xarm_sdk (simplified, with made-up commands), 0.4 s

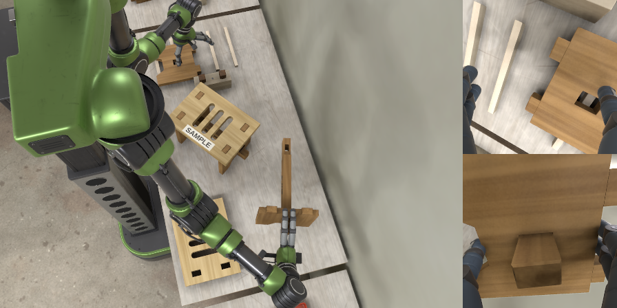R 416 -376 251, 31 95 0, -1 0 100, 124, tips 0 -73 146, 12 69 147, -12 68 147. L 296 397 82, 28 -6 -96, -92 -29 -25, 126, tips 0 79 143, 12 -78 144, -12 -77 144. Base. Camera 170 -599 1535, 10 34 -93, 97 -26 1
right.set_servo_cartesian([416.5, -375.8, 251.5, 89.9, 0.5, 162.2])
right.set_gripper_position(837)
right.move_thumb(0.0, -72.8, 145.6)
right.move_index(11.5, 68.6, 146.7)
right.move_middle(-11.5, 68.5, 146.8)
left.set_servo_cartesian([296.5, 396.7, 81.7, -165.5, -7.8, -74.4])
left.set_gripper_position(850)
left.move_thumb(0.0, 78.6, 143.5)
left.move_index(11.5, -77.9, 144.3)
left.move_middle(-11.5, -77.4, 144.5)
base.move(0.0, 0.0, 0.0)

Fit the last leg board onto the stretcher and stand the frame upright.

right.set_servo_cartesian([416.1, -376.2, 251.8, 89.5, 0.5, 162.2])
right.set_gripper_position(737)
right.move_thumb(0.0, -34.8, 151.5)
right.move_index(11.5, 39.5, 150.7)
right.move_middle(-11.5, 39.3, 150.8)
left.set_servo_cartesian([238.2, 405.8, 85.2, -172.0, -3.0, -89.3])
left.move_index(11.5, -77.9, 144.2)
left.move_middle(-11.5, -77.5, 144.4)
base.move(0.1, 0.0, 0.0)
